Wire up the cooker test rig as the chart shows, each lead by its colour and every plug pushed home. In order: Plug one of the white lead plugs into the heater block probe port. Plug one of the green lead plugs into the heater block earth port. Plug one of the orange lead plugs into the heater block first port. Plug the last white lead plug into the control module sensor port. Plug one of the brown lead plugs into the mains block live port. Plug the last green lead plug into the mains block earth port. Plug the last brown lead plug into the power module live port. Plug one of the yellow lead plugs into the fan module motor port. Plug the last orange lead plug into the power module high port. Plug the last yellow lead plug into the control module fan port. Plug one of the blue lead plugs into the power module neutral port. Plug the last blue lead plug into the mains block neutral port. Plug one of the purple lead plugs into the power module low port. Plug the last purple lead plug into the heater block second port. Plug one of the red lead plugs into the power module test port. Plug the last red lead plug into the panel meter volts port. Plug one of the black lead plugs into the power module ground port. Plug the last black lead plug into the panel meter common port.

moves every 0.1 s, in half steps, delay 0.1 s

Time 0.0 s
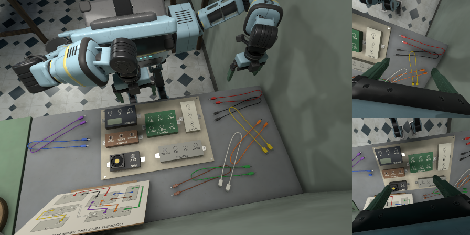C566 R463653341500600500596500527110e389621342 L569668375500600500596500526110e580628450

hold
R500494500e504510491 L500494500
R500480502e514520480 L500480502e495474503
R500464502e521518476 L500462500e489454507
R498450500498500500500e523506482 L498448500498500500500e487444507
R498446500e520492491 L498446500e489444505
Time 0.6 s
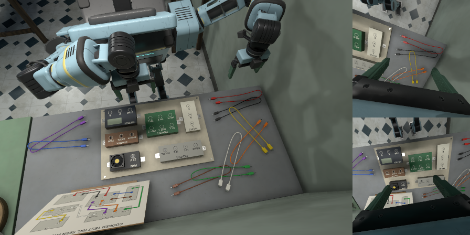C566 R463645341500600499596500527110e393624338 L568660375499600499596501526110e578620451

R500454500e512478499 L500454502e491448504
R502460500500500500500e505468503 L502462500e492452502
R502464500e501464506 L502464500e494452499
R500472500e497466503 L500472498e496456499
R500490498502500500500e496480499 L500488498502500500500e500470498
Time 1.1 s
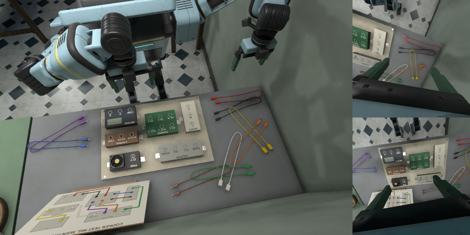C566 R463634341500600499596500527110e395616338 L569649375499600499596501526110e576607452

hold
R501504498
hold
hold
hold
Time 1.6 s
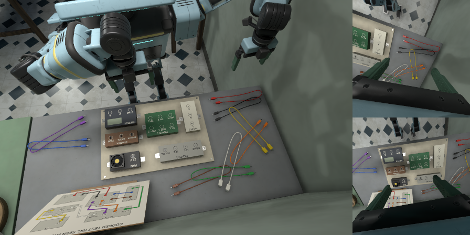C566 R463635341500600500596500527110e394615338 L569649375499600500596501526110e576605451

L500500500 B508501494
B523503484
B538505474
B545506469
B543505470
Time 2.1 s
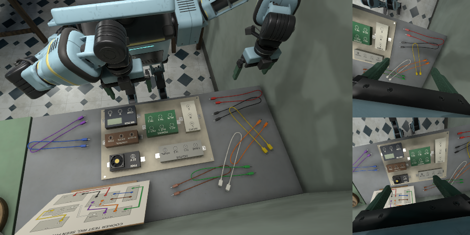C566 R462635326500600500598500520110e392615329 L569650354499600500598501520110e581605430

B532504478
B515502490
hold
R498496511
hold
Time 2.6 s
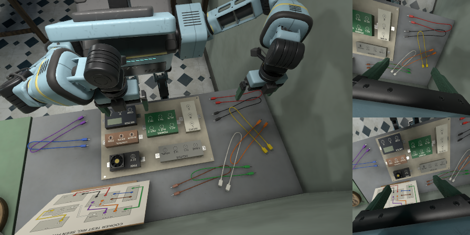C566 R460634319500600500599500516110e391615323 L568649342500600500599500516110e584605416

hold
hold
hold
hold
hold
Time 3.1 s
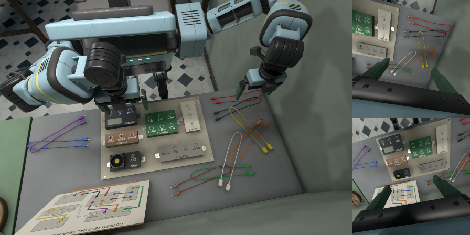C566 R460635318500600500599500516110e391615323 L568649341499600500599501516110e584605416

hold
hold
L502500501500498500500
L511502504499492502500
L524504507497482503500
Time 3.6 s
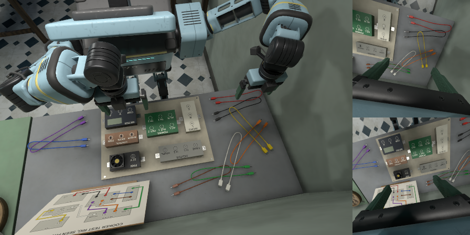C566 R460635318500600500599500516110e391615323 L569650341499600500598501518110e584606417

L538508512495472505500
L549512515494464508500
L558520517494456510500
L562530518495448514500
L562540518495444515500
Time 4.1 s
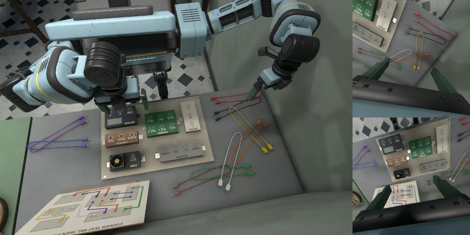C566 R460635318500600500599500516110e391615323 L583654345492599493585511552110e590617424

L557552515498440519500e530586524
L550562511501440522500
L540572503504440524500
L527580494508442523500
L512584483510446524500e513598478
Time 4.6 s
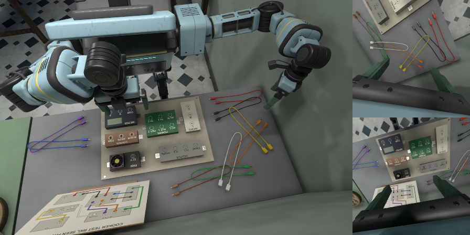C566 R460635318500600500599500516110e391615323 L595671347477596486541523588110e596641428

L497584472512450524500e507600470
L482580461514454523500e501590461
L470570452515460519500e496578448
L461564450516466517500e491570445
L456554447516472515500e488558441
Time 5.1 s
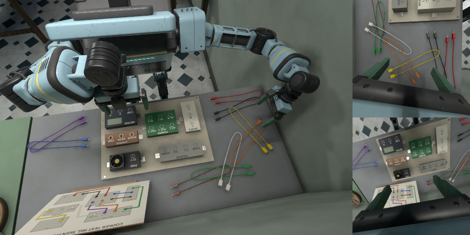C566 R460635318500600500599500516110e391615323 L590691336463592486498514599110e596664416

L455542449515478511500e486546442
L456534455514482507500e486536448
L460524460511484504500
L466518469509488502500
L476510479505494503500
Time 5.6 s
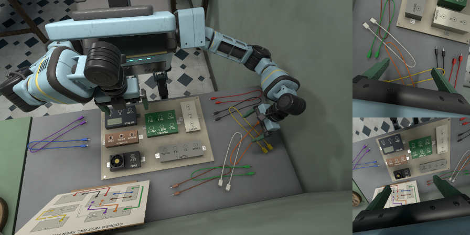C566 R460635318500600500599500516110e391615323 L579700325459591491481501598110e593674403

L487504489502496501500
hold
hold
R498502499500502500460 L499502496499500502460
R483506488500510498460e476496502 L486506475499490504460
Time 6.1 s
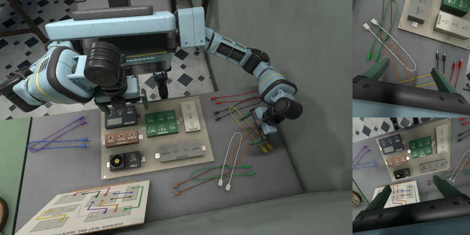C566 R460635318500600500599500516108e391615323 L577700323458590491479500598102e592675401

R463510476500520498460e450486508 L471512449498478509460
R437518461499532496460e422478517 L458516428495468514460
R419526454499542494460e403476525 L454518418492460518473
R411530455499546494461e402496521 L453518417490456519500
R411532462499546496500e411518515 L458516420488456517500
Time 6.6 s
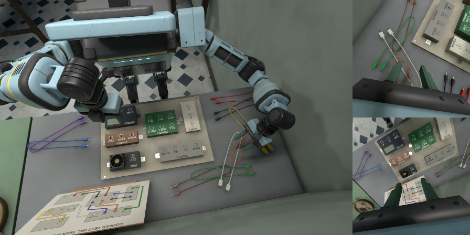C566 R443640308503600498599496485036e370612327 L567704305452583473451500587046e587682393

R410538466501546496500e413528517 L461518421485456516500
R409540470503546495500 L463516421485454516500
R407540479503546495500 L461516421485454514500
R406544485503546495500 L463516421482454512500
R408546493505546497500 L463526421480456511500
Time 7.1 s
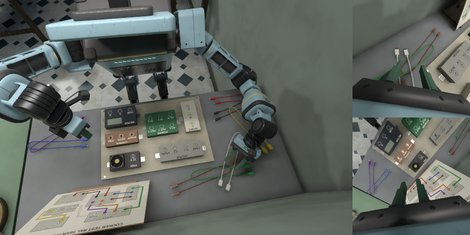C566 R418651301507600498583493445025e347621333 L557709283458572444420500560046e580692388

R411548499505546497500e424534543 L465536422480458509500e463540484
R413552504505546497500e425532549 L471548437483464508500
R413554513507548494500 L479554456489474505500
R414556520509548494500 L490552476494486501500
R418558528509546494500 L496544493
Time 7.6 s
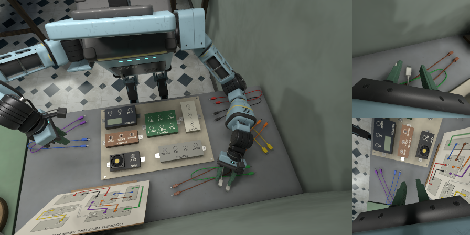C566 R394665303511599500551494414025e327632346 L550721269472562427407500536046e571701385

R424558535511546493500 L500524500
R429556538511546493500
R446544531509536496500
R466530522505524497500
R486514511
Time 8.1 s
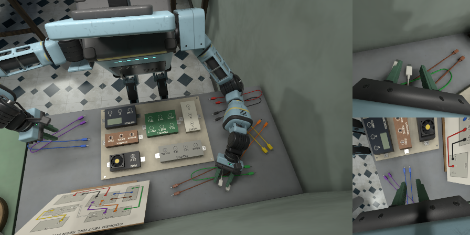C566 R378678311517598502517499402025e315642362 L550724269472561426407500535046e570703385

hold
R500500500
hold
L500500500500500500479
L500504500500496500500
L502508501500492500500e489516507
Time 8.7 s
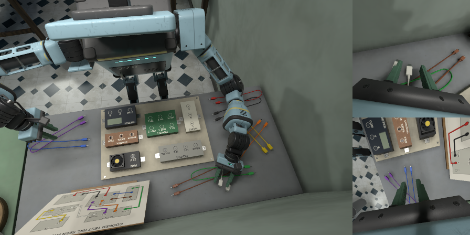C566 R378679312517598502516499401025e314643363 L550724269473562426406500534032e570703385

L501512504498490500500e483524508
L500512502500490500500e481522507
L502512501500490498500e482520504
L502510500500492500500e482518504
L500514502500496500500e482516502
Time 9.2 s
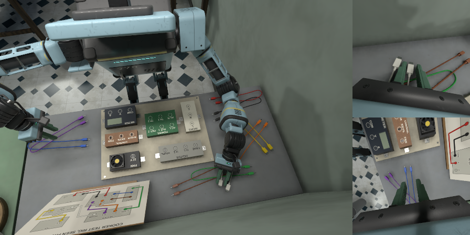C566 R378679312517598502516500401025e314643363 L550728269479561424404500526025e565709387

L502510500e484514500
L498514500e485514499
L500510500e485512499
R500500500 L500500500e502498500
hold
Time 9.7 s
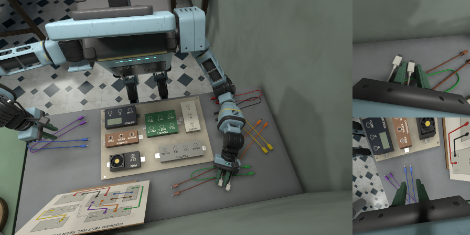C566 R378679312517598502516499401025e314643363 L551729269480561423403500526025e562711387

hold
hold
hold
hold
L500500500500500500475
hold
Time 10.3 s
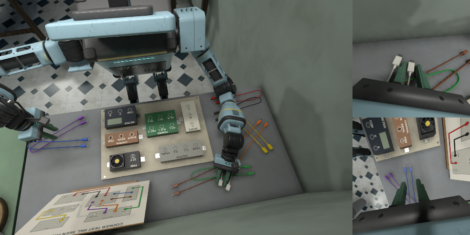C566 R378679312517598502516499401025e314643363 L551729269480561423403501526025e563711387

Le489508498
hold
L498500500
hold
L500498500
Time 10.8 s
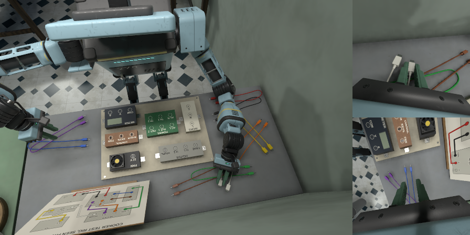C566 R378679312517598502516499401025e314643363 L551729269480561423403501526016e561712387

L500484500e490504494
L500466498e483508488
L500452498e475508481
L500446500e472508478
L500460500e479504482
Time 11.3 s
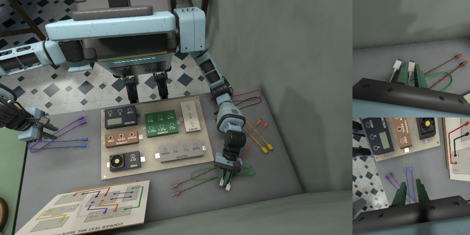C566 R378679312517598502516499401025e314643363 L551720269480561423403501526016e557713384

hold
hold
hold
hold
L487490507508520498500
L475478514515540494500
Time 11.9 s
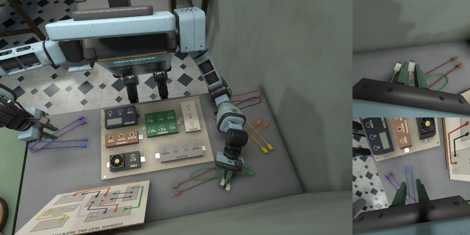C566 R378679312517598502516499401025e314643363 L550718269479562424404501527016e557712382

L468468520519556491500
L465470525522564489500
L465470527521568485500
L466472529519570483500
L468476528516570482500
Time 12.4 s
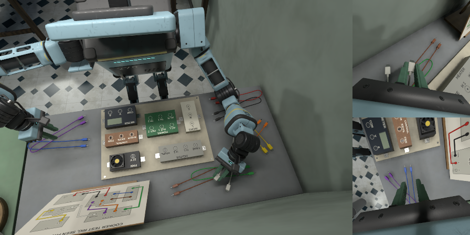C566 R378679312517598502516499401025e314643363 L541710275453577456433501574016e562697369

L470478528513568478500
L471482525511568477500
L473484525509568475500e496436458
L475486524504568474500e509430469
L477488524500568475500e510432475
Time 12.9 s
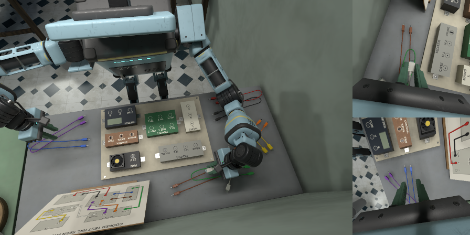C566 R378679312517598502516499401025e314643363 L533705283456590495491501600016e561681357

L476492522498568476500e505440478
L478492520494568477500e504444483
L478494520491568478500e505448486
L477494518489566478500e506450492
L475498516487566480500e503468495
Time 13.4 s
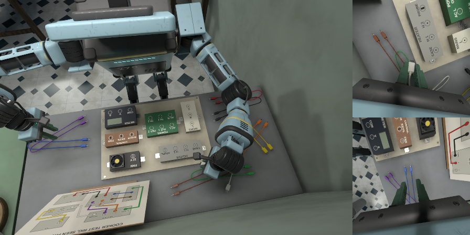C566 R378679312517598502516499401025e314643363 L527704288481597511552501585016e563666353

L475498514484568483500e501484498
L474500512480568484500e504496501
L474498510478568487500e510496506
L472500511479568491500e513498509
L467498510478568493500
